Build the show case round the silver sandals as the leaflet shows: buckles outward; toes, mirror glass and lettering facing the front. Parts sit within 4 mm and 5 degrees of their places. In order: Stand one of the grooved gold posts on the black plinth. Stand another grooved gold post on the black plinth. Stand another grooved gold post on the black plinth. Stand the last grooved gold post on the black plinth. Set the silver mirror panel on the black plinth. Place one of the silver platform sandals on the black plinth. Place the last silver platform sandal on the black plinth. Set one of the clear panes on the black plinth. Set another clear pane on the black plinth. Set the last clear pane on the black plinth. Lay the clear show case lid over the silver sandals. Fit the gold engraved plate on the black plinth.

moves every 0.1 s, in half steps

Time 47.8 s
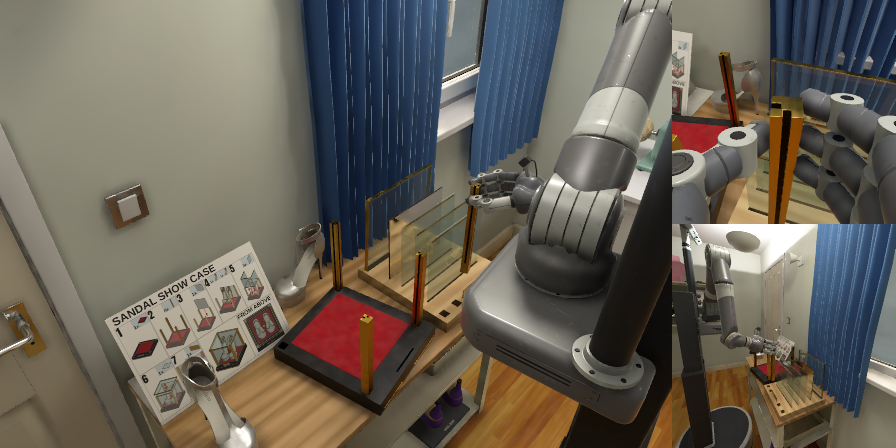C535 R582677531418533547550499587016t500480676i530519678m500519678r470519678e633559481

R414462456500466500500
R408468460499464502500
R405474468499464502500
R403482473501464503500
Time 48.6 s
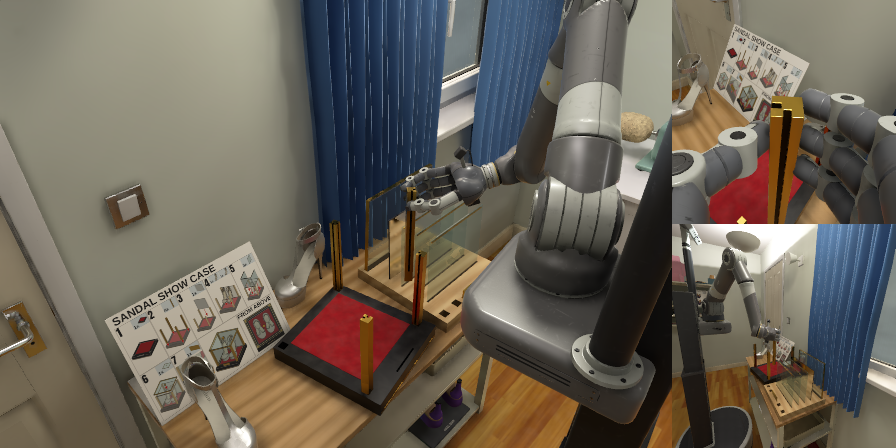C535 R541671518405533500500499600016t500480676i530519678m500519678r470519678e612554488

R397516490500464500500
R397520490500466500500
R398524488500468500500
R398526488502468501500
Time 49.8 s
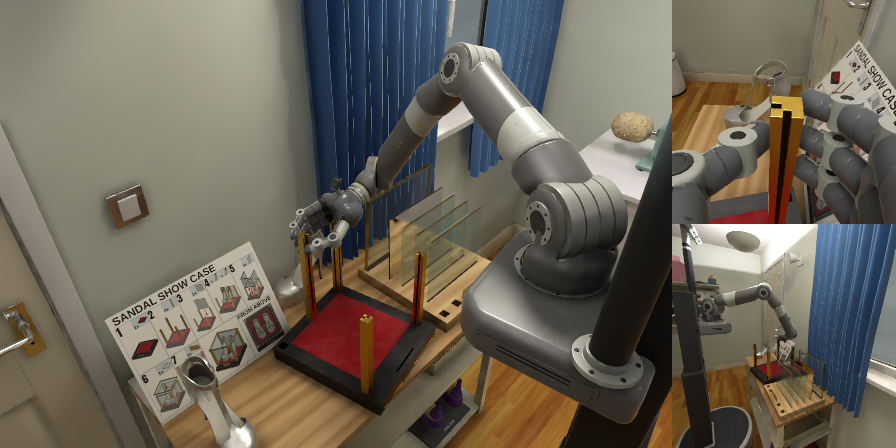C535 R471691502432532434431499572016t500480676i530519678m500519678r470519678e564588507

R410526455502478501500
R416526455502480501500
R435526463500484500500
R454526475500490500500
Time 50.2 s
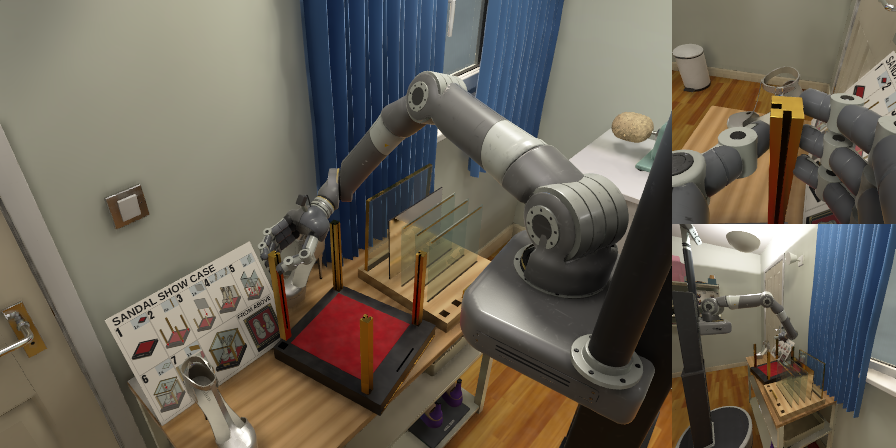C535 R455697493443532425420499561016t500480676i530519678m500519678r470519678e548600504

R477524487502496501500
R495520496
R500514500500500500500
R500506500
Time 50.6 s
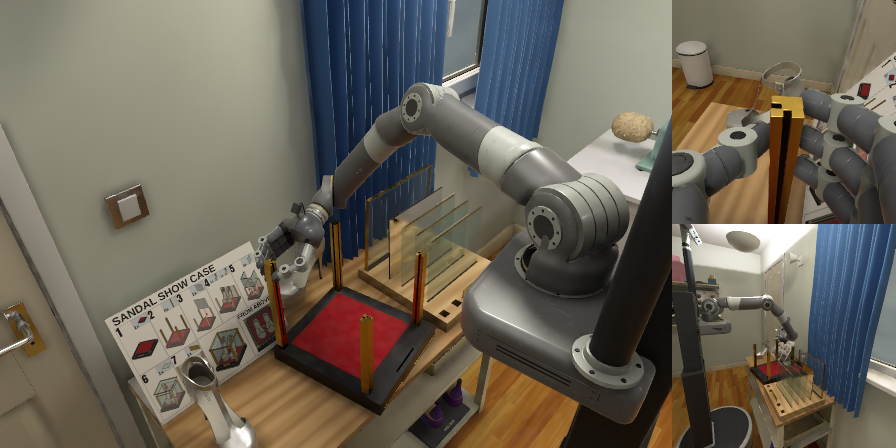C535 R453701492444532424419499559016t500480676i530519678m500519678r470519678e545606503

R500502500
hold
hold
R501500503
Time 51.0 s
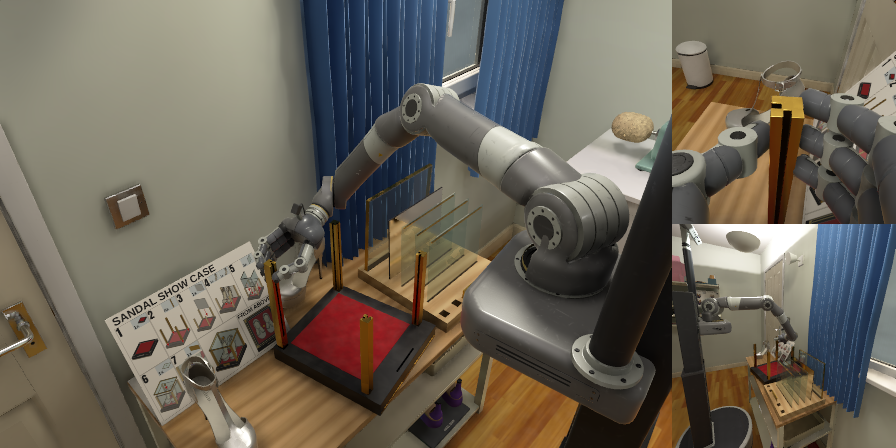C535 R453701492444532424419499559016t500480676i530519678m500519678r470519678e544606503

R501504503
R502508501
R500510500t500522491i500488495m500487495r500487496
R500512500
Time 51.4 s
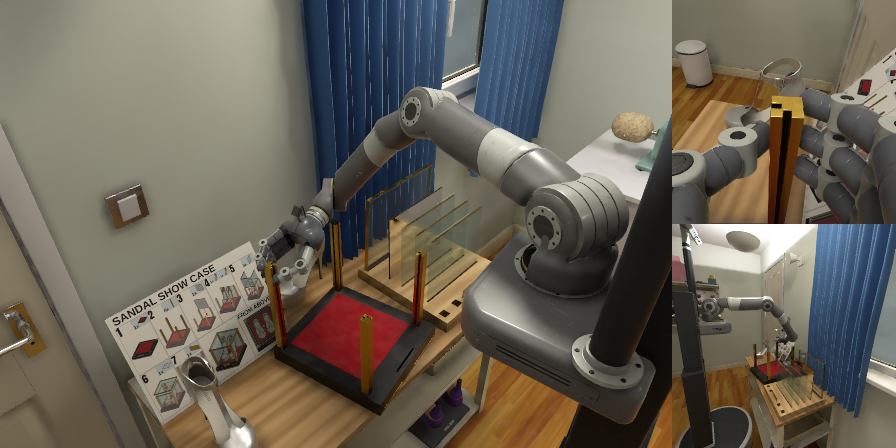C535 R453704492444532424419499559016t500480676i530519678m500519678r470519678e544608503

R500512500
R502510501
hold
R502512501
hold
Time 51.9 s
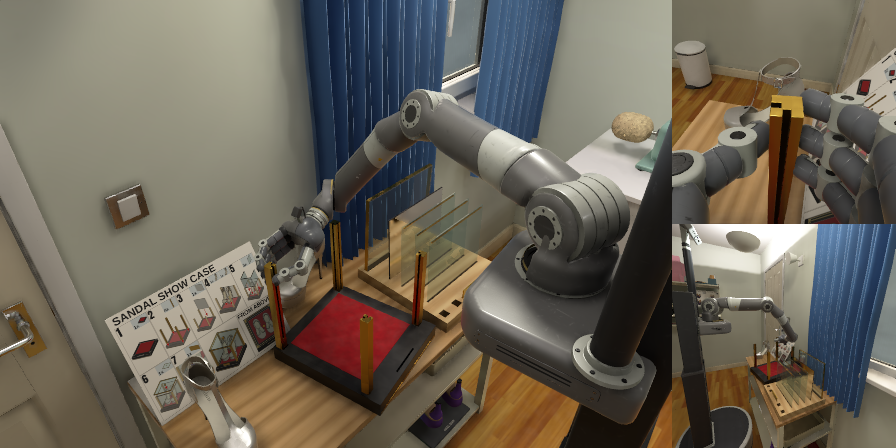C535 R453704492443532424420499559016t500480676i530519678m500519678r470518678e544609503

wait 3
R503510499
R503508499
R502502501
R502496501
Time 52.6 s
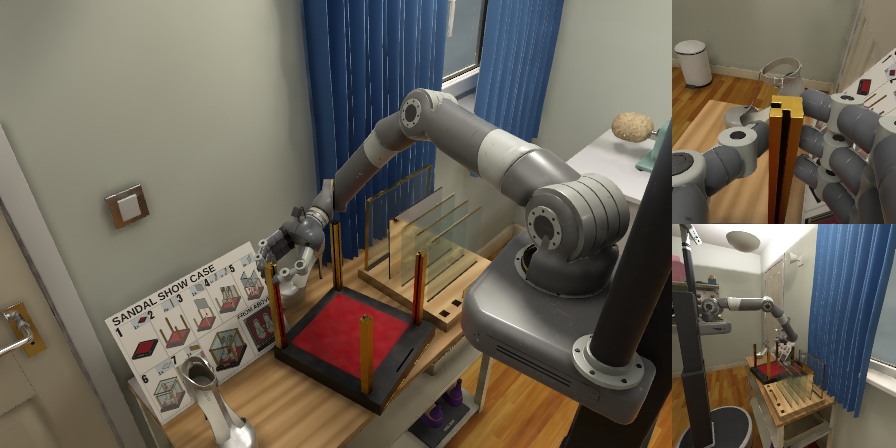C535 R453704492443532424420499559016t500480676i530519678m500519678r470518678e544609503

R503490499
R501486498e496482494
R500486500e496484494
hold
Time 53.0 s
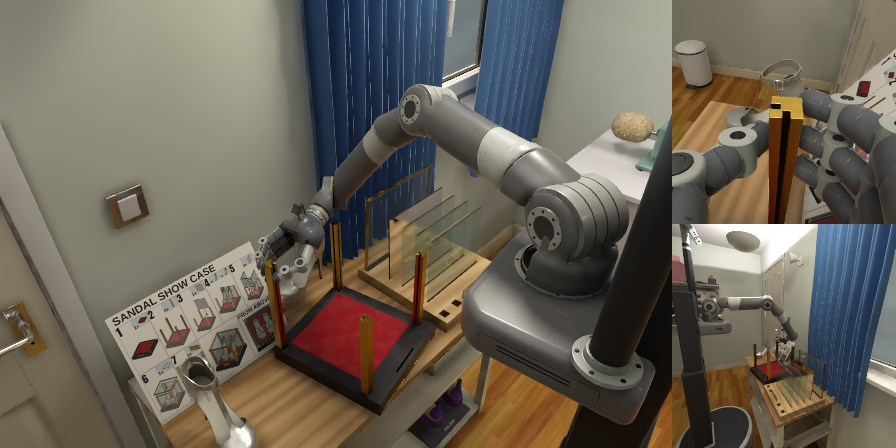C535 R453702492443533424420499559016t500479676i530519677m500519678r470518678e544606503

hold
hold
R500498500
R500498500500498500500
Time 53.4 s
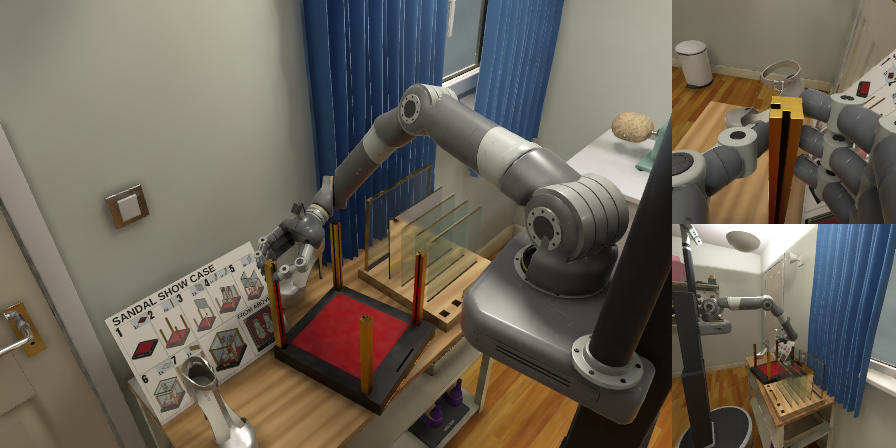C535 R453702492444533424420499559016t500479676i530519677m500519678r470518679e544606503

R501500498503496499500
R499500497503496499500
hold
R501500498500498500500
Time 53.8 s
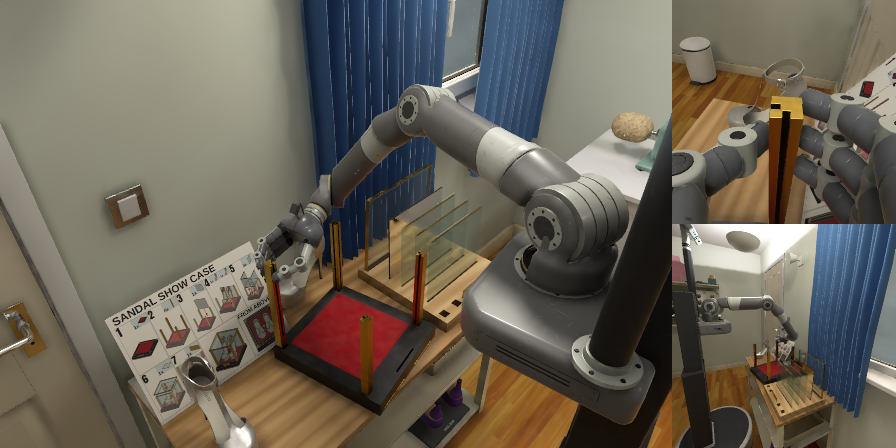C535 R453702492446534423418499557016t500479676i530519677m500519678r470518679e543606502

hold
R500498500
hold
hold
R502500501
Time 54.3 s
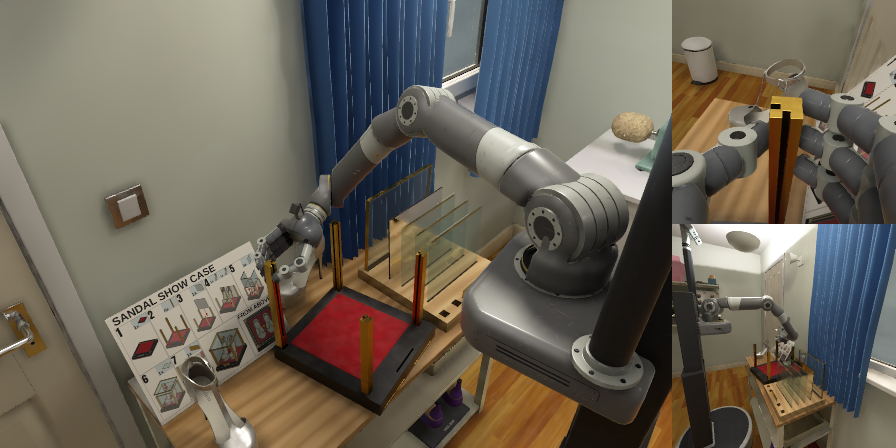C535 R453702492446534423418499557016t500479676i530519677m500519678r470518679e543607502

R504502501
R504506501
R502510501
R500512500
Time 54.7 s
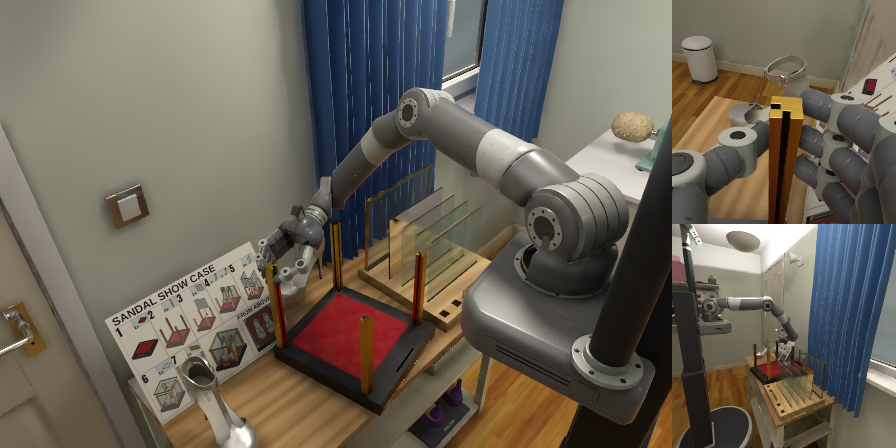C535 R453704492446534423418499557016t500479676i530519677m500519678r470518679e543608502

R500510500
R502506501
R500504500
hold
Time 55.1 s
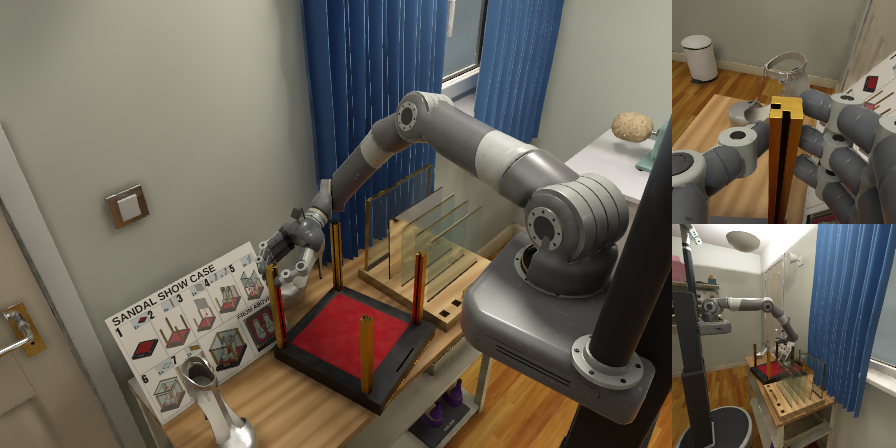C535 R453706492446534423418499557016t500479676i530519677m500519678r470518679e542610502

hold
hold
R502500501
R502506501
R500514500
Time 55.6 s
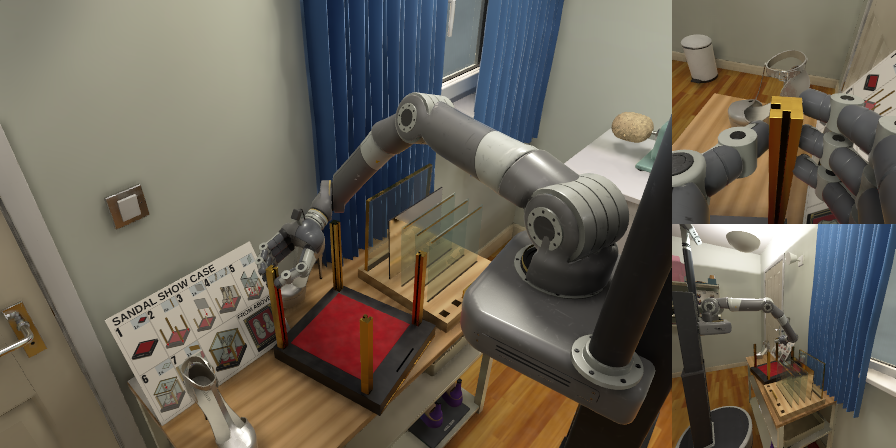C535 R453707492446534423418499557016t500479676i530519677m500519678r470518679e542611502

R500520500
R501522498
R501520498
R500512500
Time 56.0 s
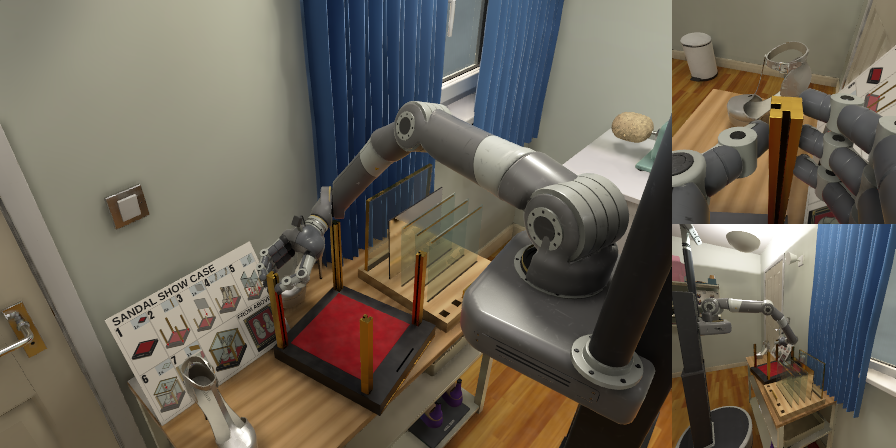C535 R453711492446534423418499557016t500479676i530519677m500519678r470518679e542615502

R500506500
R502502501
R502500501
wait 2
Rt500511496i500494498m500494498r500493498
Rt500500501i500499500m500499500r500499500
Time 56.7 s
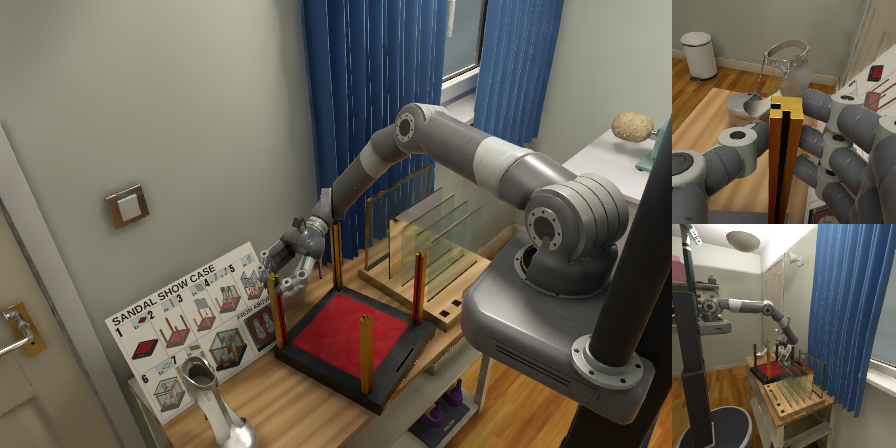C535 R453712492446534423418499557016t500479676i530519677m500519678r470518679e542616502

R500500500t500499500i500501500m500501500r500501500
Rt500498500i500503500m500503500r500503500
Rt500497499i500504500m500504500r500504500
Rt500493499i500508500m500508500r500509500
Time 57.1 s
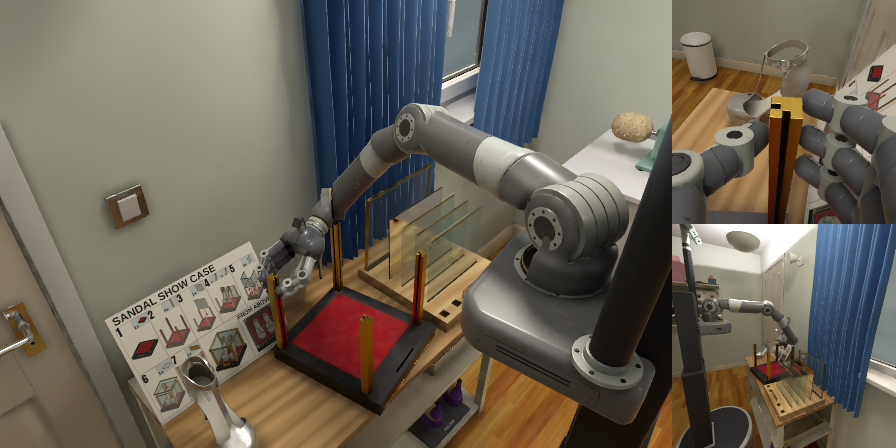C535 R453712492446534423418499557022t500476677i530522678m500522678r470521679e542616502

Ri500506500m500506500r500507499
Ri500503500r500504499
Rt500498500
hold
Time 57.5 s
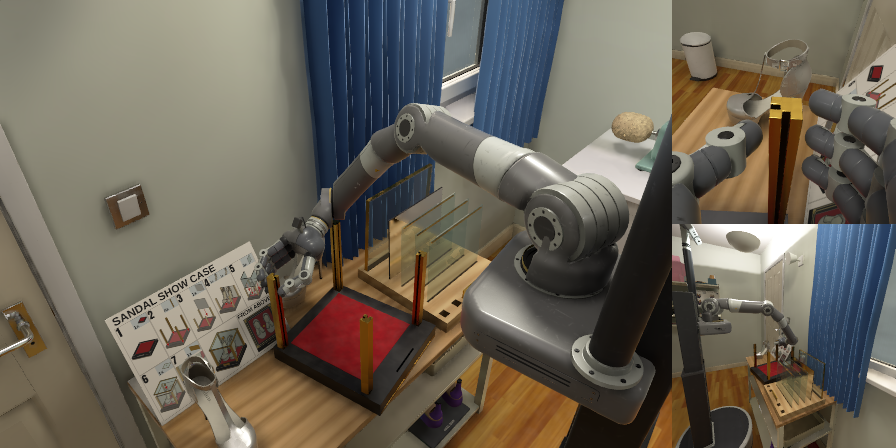C535 R453712492446534423418499557034t500470676i530527678m500527678r470527678e542616502

hold
hold
hold
R503496503
R507490511t500505500i500496500m500495500r500496500
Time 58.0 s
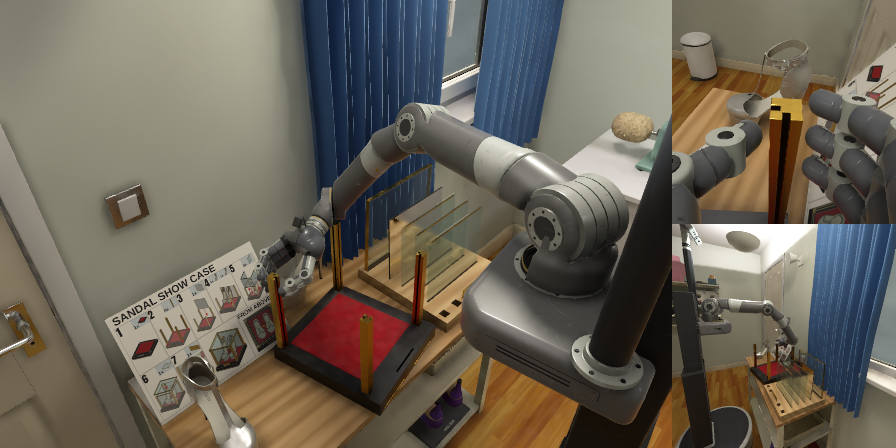C535 R454712493446534423418499557034t500470676i530527678m500527678r470527678e542616502

R519478524t500512500i500488500m500488500r500488500
R530468534503500499500t500506498i500498499m500497499r500497499
R543462535506502494500t500503500i500498500m500497500r500498500
R551456529512504490500t500502500i500499500m500498500r500499500
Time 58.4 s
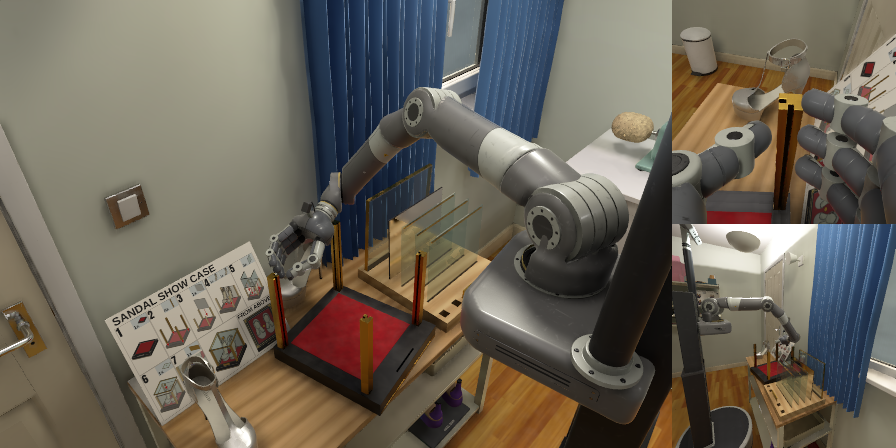C535 R460706499446537424418499558020t500478675i530522677m500521678r470521678e546608504

R562454523520506486500t500509497i500494499m500493498r500494499
R571454522523506483500t500502500i500498500m500497500r500498500
R574452529524506481500m500499500
R577452541524506481500t500505498i500497499m500497499r500497499
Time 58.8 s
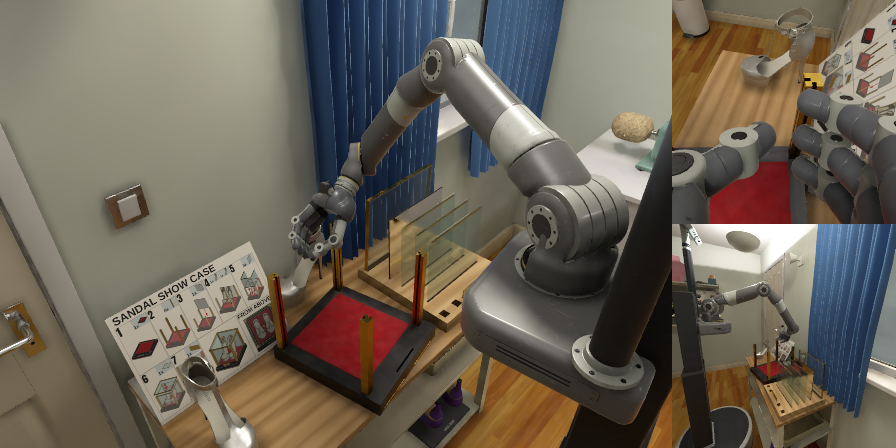C535 R477694506448558437422498563013t500481675i530519678m500517678r470518678e554583501

R577454547521504482500t500501501i500498500m500499500r500498500
R577456551521504484500t500504499m500498500
R575460557520504486500t500510497i500495499m500494499r500495499
R572462560518504485500t500500501i500500501m500500501r500500501e514450473
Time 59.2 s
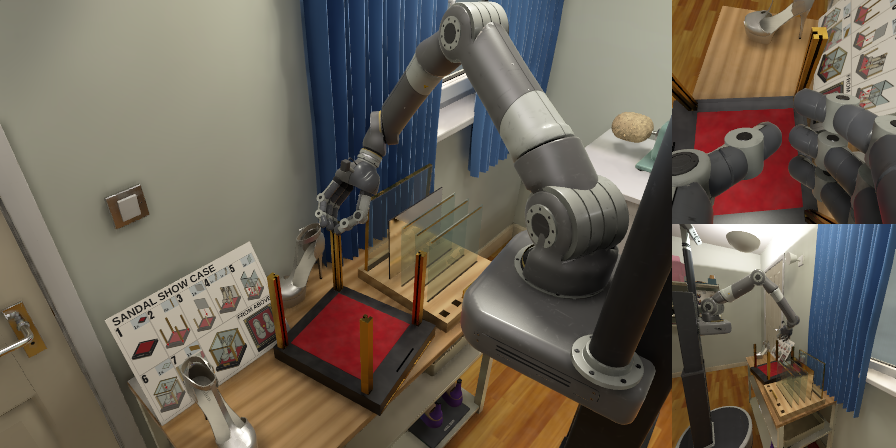C535 R494685518452572450425497566002t500488673i530515677m500513677r470515677e560565495

R571466562518502485500t500504498i500497499m500498499r500497499
R570470564517502487500t500494503i500501501m500503501r500501501
R572474566517504487500
R571476568519504488500
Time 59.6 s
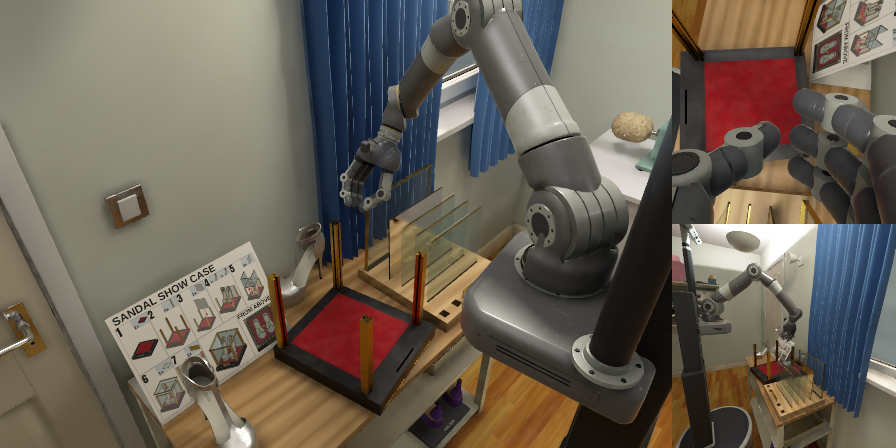C535 R511679533459583462427495568007t500484676i530515678m500515678r470515678e564557490

R571480568519504488500
R571484568518504485500
R570490570520504486500t500499500
R570498570521504489500
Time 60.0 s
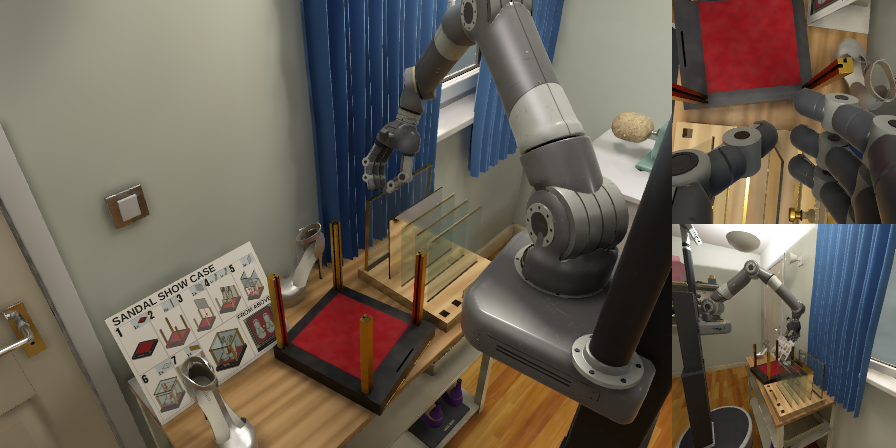C535 R527676549466591476428491569009t500483676i530516678m500515678r470515678e568554488

R571506568522506487500
R567514567520506486500
R565526566522506487500
R562538563524506487500
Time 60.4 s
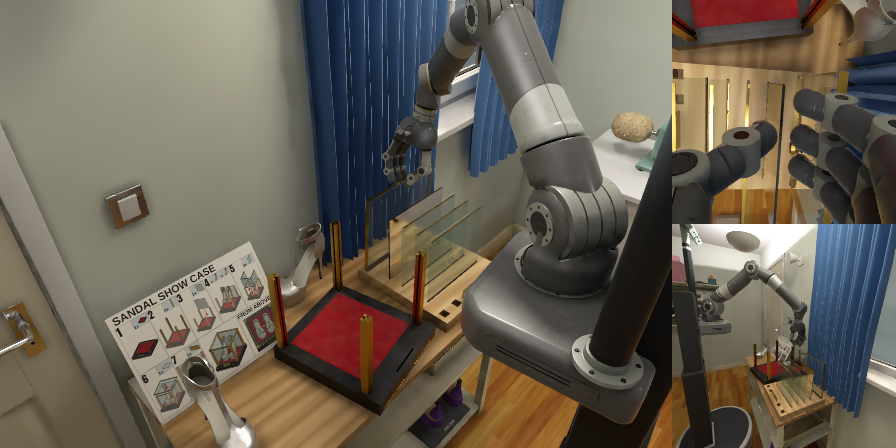C535 R541680563473596491430488571010t500482676i530516678m500515678r470515678e570555490

R558550557524506485500
R552560551524506485500
R543566539523506489500
R534562529519504490500
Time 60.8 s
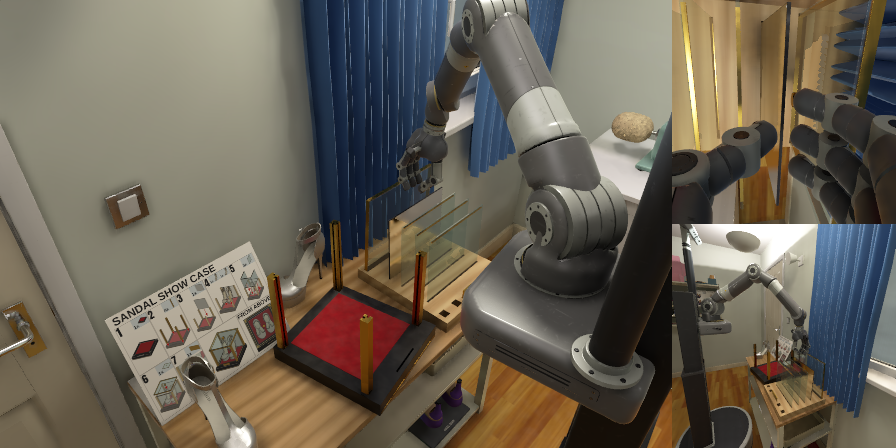C535 R554694576484598509432482571010t500482676i530516678m500515678r470515678e570560494

R521542518513504492500
R508524507508502496500
R502510501504500499500e492502499
Re492500497
